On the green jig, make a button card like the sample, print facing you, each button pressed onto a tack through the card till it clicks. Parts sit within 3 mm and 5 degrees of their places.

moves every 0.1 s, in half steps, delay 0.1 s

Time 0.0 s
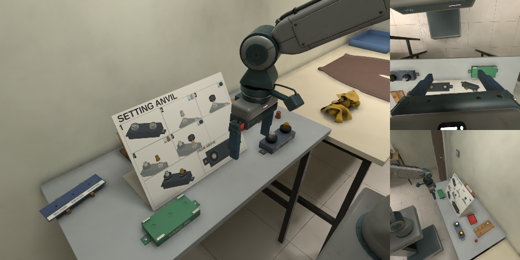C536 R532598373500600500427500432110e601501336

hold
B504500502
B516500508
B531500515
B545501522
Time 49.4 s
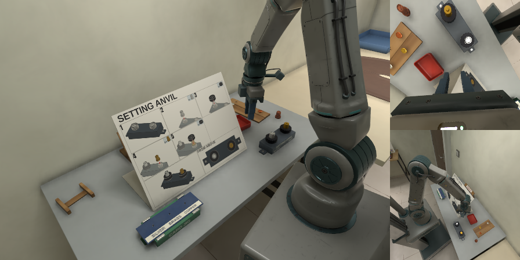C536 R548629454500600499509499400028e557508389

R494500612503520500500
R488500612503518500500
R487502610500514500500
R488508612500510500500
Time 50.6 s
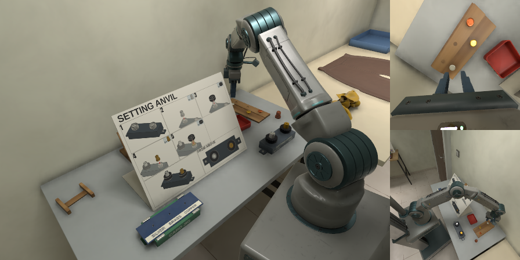C536 R543644516500600499492499400028e546549435

R497532506
R499518501
hold
hold
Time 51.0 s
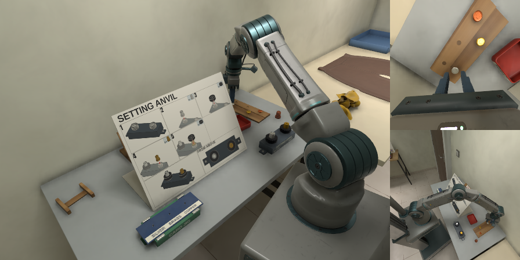C536 R542650518500600500492500400028e546554438

hold
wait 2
R501510499
R503520497
R503524497
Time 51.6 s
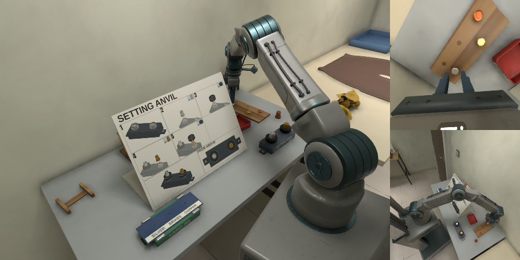C536 R543651518500600500492500400028e546554438

R501522499
R500516500
R500510500
R500504500
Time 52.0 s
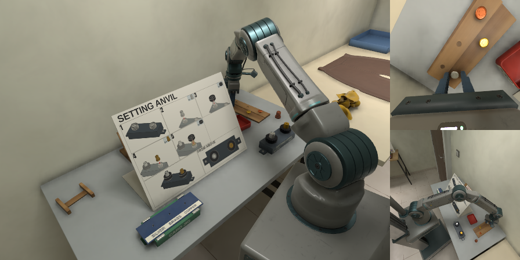C536 R543655518500600500492500400028e546556439

hold
R500500500500502500472
hold
R500500500500500500500
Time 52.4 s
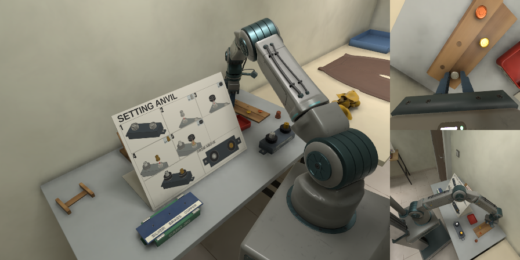C536 R543656518500600500491500400019e546556439

hold
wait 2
R500490500
R499476499
R500456497
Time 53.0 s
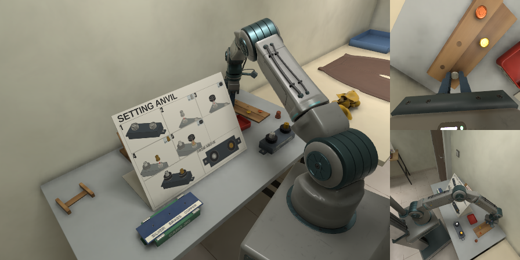C536 R543655518500600500491500400019e546556439

R500438494
R501418487
R501402476e500440460
R501400459e498428448
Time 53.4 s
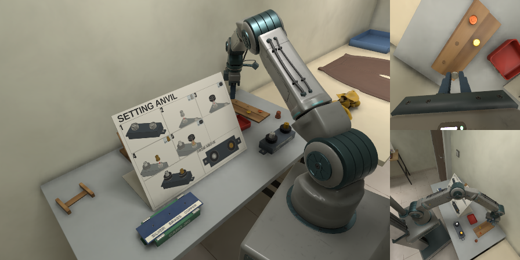C536 R543643516500600500491500400019e547549435

R501410442e499422438
R502426424500502500500e502420429
R502440409499504499500
R502458398499506499500
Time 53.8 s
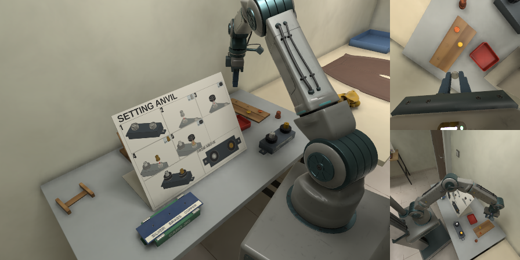C536 R543624505500600501491501400019e547532422

R505474392497508500500
R505492390497510500500
R503502388500510500500
R502510387500510500500
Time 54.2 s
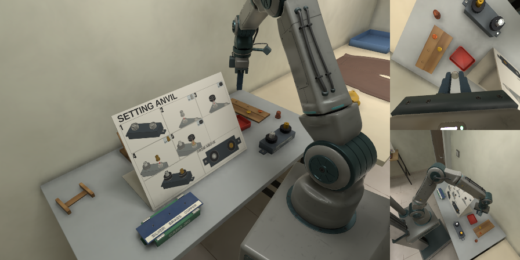C536 R544617483500600500485500401019e549518405

R502512387499508499500
R497516388499508499500
R493518390499508499500
R488520390499510501500
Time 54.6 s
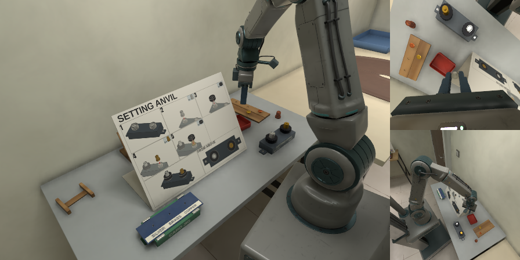C536 R544620459500600500479501402019e555509388

R481520391499510501500
R473520393499508499500
R466518394499508499500
R458518397499508501500
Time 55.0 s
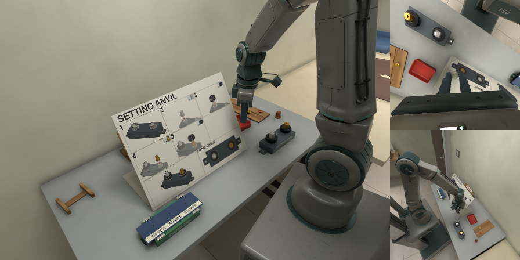C536 R540624435500600500472500404019e561504376

R452520400499510501500
R447520403500510500500
R441520406500508500500
R435520409499508501500
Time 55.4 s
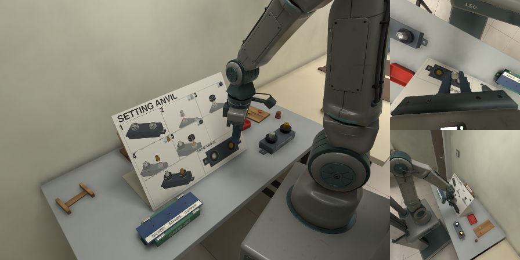C536 R530629414500600501466501406019e564503369

R430520414497510500500
R423518419497510500500
R419518423499508501500
R416518426499508501500e440512481
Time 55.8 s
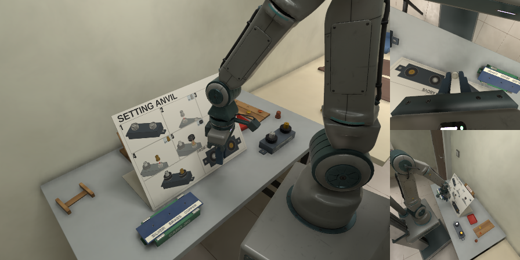C536 R515633396501600500460500408019e558503366

R414518427499508501500
R412518427499508501500
R413518429499506501500
R413518432
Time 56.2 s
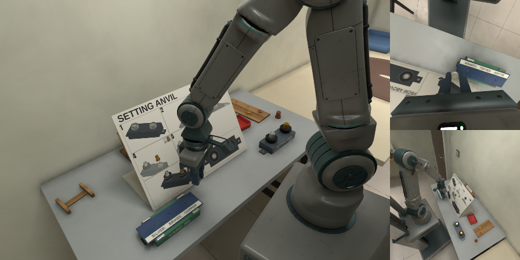C536 R497637380500600500454500411019e545507362

R413518432
R419518434
R429516441
R443514452
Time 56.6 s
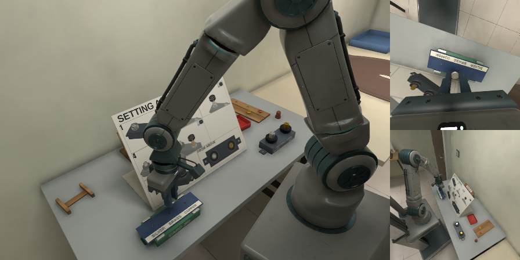C536 R479641366500600500453500412019e532512356

R456514462
R470514476
R484512487
R494506497
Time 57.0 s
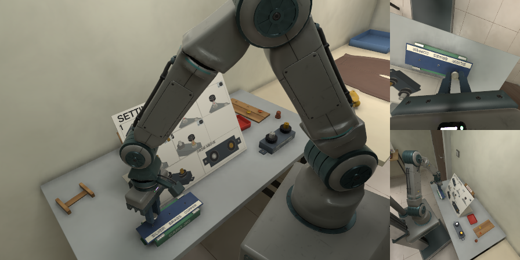C536 R469644358500600500453500411019e525517352

hold
hold
hold
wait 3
R500514503
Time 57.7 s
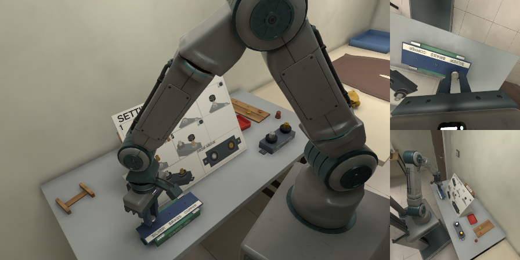C536 R469645357500600500453500411019e524517352

R499528504
R499528504
R500520500
R501516499
